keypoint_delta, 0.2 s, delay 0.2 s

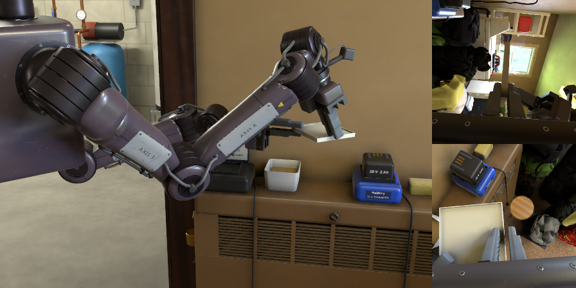R 250 327 1077, 40 90 17, 39 1 -92, 13. L 183 344 1154, 92 0 -38, 0 -100 0, 9. Camera 556, 0 31 95, 100 1 0

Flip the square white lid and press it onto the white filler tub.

R498497499499499507504499494 L506506496501509501501491501
